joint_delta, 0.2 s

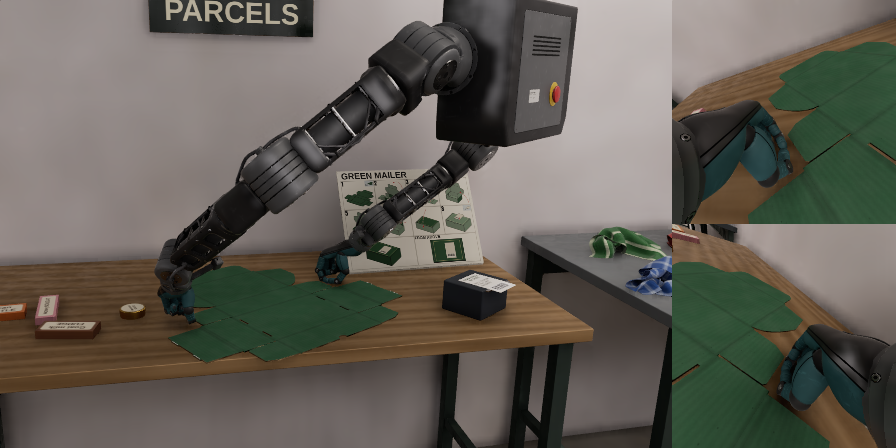R joints 38 30 -93 86 -6 -45 103, 459 -44 -6, 4 24 -97, 100 1 5, 0, tips 17 41 104, 20 50 106, 7 45 63, -10 43 56. L joints 29 50 -60 61 117 -25 -49, 530 376 7, -4 -24 -97, -94 35 -5, 0, tips 17 -37 107, 20 -51 108, 6 -43 75, -10 -40 66. Torso joints 499. Base. Camera -553 1281 597, 58 -78 -25, -80 -60 3

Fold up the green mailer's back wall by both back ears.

R497497499492496503503500t504519488i505484487m500500500r500499501 L493482513475507496477500t500495500m500500500r500500501 B500500500
